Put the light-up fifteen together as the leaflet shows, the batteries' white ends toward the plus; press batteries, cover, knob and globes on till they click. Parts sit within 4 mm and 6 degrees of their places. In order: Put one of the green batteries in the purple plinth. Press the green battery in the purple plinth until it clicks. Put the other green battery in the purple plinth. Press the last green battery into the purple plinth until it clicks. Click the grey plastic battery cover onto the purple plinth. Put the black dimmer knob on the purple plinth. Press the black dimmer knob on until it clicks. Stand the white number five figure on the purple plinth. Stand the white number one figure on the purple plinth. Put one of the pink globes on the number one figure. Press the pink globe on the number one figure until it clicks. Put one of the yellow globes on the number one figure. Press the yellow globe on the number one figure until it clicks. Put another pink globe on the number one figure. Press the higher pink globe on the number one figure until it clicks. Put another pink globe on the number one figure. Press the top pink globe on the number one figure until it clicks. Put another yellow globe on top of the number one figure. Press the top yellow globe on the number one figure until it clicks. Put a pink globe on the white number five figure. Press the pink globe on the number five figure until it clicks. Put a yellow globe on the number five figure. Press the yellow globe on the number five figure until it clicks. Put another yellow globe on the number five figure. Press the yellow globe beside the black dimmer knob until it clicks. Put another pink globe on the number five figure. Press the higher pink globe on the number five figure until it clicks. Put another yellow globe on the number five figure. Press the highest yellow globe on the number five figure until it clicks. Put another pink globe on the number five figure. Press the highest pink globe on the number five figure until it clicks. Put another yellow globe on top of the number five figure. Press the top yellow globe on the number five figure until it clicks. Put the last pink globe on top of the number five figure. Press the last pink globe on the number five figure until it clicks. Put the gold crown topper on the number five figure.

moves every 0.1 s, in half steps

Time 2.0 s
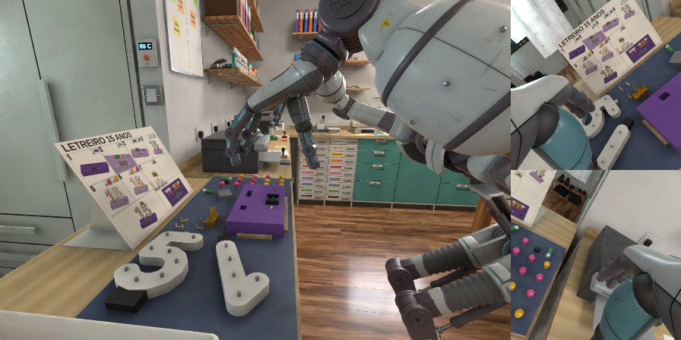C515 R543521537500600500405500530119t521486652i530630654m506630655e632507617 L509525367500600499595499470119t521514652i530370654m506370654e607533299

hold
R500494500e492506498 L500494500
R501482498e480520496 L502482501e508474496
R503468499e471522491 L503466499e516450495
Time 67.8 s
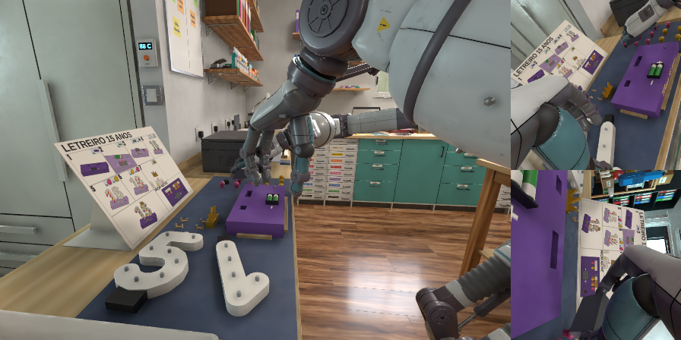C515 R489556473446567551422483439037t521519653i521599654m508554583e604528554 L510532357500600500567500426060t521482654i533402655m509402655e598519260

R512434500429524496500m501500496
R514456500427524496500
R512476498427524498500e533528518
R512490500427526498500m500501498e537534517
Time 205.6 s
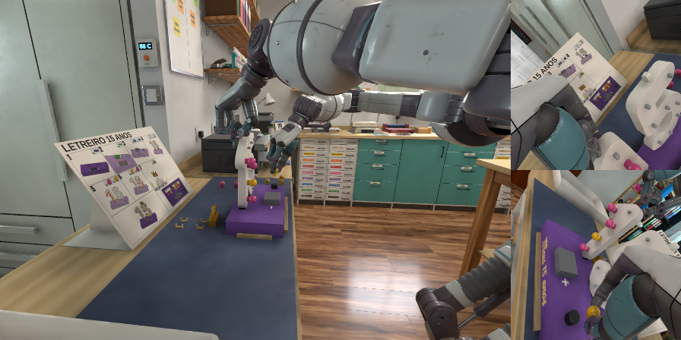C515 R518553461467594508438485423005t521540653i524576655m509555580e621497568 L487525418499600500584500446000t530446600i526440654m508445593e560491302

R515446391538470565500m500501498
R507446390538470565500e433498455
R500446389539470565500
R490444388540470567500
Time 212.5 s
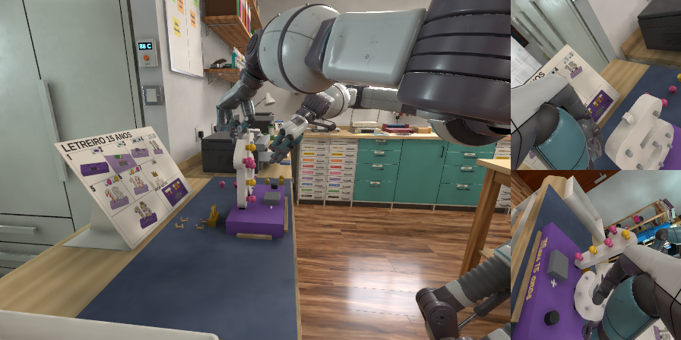C515 R517547467455589507449481416016t522533654i523583655m509554593e628492571 L486526438499600499584500446000t530445600i526440654m508445593e553488318

R443536585468520446500e488554500 L511500533i500501500e494498515
R430546591466520442500e468556488 L515502520
R418548588465522440500 L517500506
R407544570468520446500 L514500496
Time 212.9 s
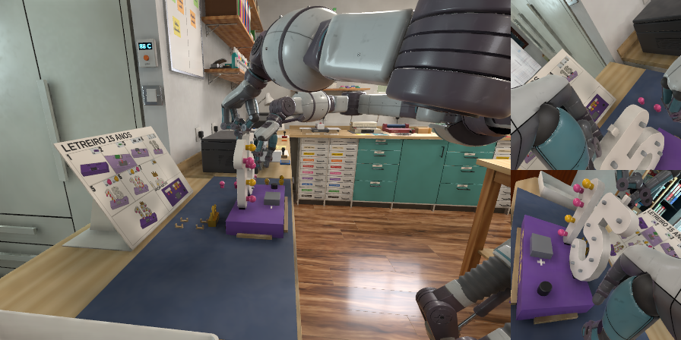C515 R505556485494599487430487430016t522533654i523583655m509554593e622502569 L489525442499600499584501446000t530445600i526440654m508445593e553487321

R398542551473518453500 L510502497
R395542529479514463500e399530429 L506500499i500501500
R401546512484510474500e402526423
R432552502492508485500 L500500500
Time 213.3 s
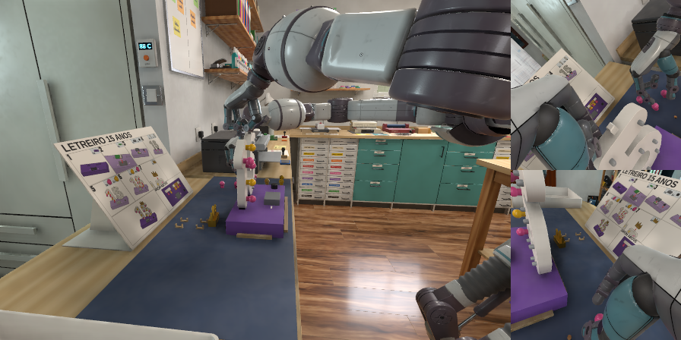C515 R485565492521593468421496439016t522533654i523583655m509554593e601510554 L490526442499600499584500446000t530445600i526440654m508445593e553487320

R467558499
R492552499502502500500
R500534498
R502518500
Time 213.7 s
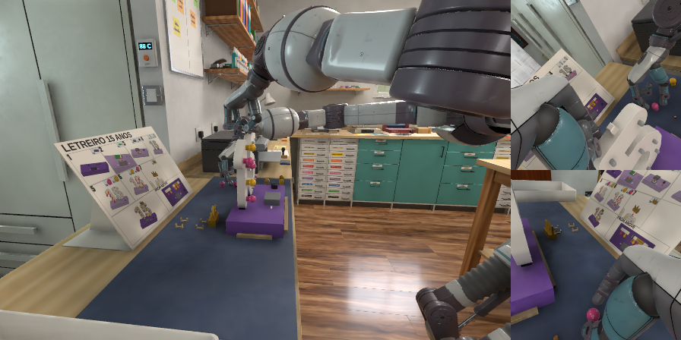C515 R481575492523591467420498440016t522533654i523583655m509554593e596515549 L491525442499600499584500446000t530446600i526440654m508445593e553487320

hold
R500502500
hold
Rt500503500i500498500
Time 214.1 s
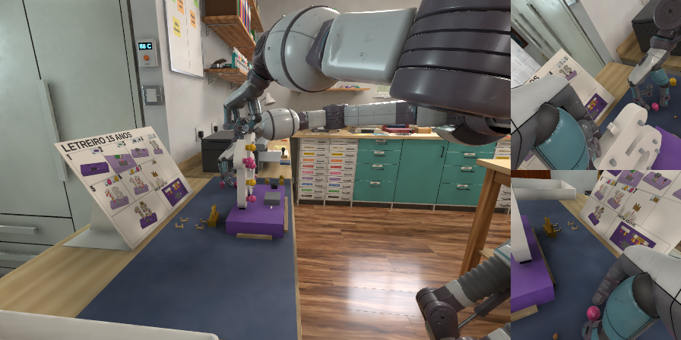C515 R481576492522592467420498440016t522533654i523583655m509554593e597516550 L490525442499600499584500446000t530446600i526440654m508445593e553487320

Rt500507500i501494500
hold
Rt500506500i501494500
Rt499506500i500494500
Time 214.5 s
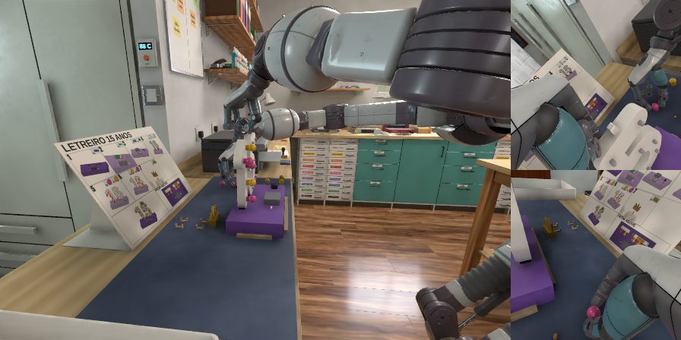C515 R481576492522592467420498440007t522539654i524578655m509554593e597516550 L490526442499600499584500446000t530446600i526440654m508445593e553487320

Rt500503499i500497499
Rt500507498i501493498m500500498
Rt501511496i502489496m500499496
R500498500t501512496i502488496
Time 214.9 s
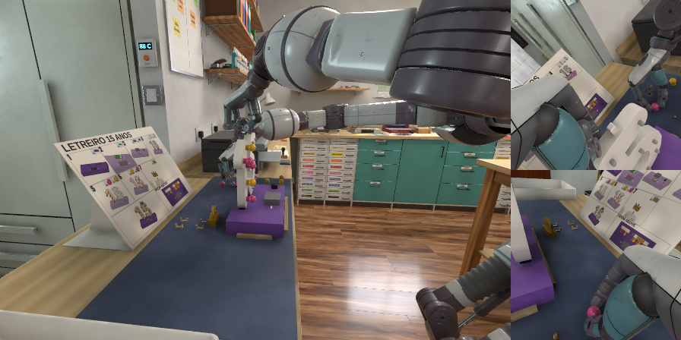C515 R481576492522592467420498440004t521540653i524576655m509554590e597516550 L490526442499600499584500446000t530446600i526440654m508445593e553487320

R500488500t502513496i502487496m500500496
R502472500m500500496
R515448494503498506500m500500496e517466520
R537426487506496513500m500500496e538452539
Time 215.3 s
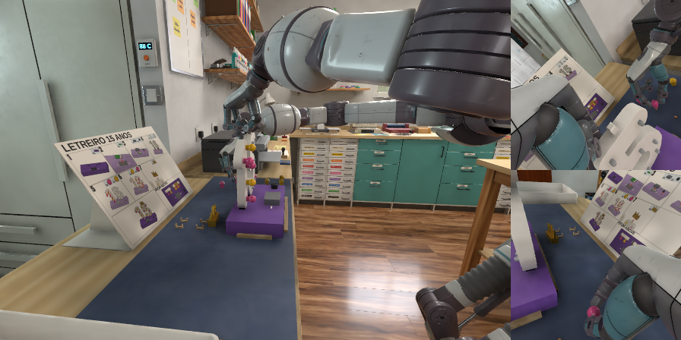C515 R482569491520593469421497439004t521540653i524576655m509554586e598512551 L490526442499600499584500446000t530446600i526440654m508445593e553487320

R565418477511494523500
R590420467515490532500m500500496
R603440457520486544500e596462567
R606462449524482553500m500500497e599468561
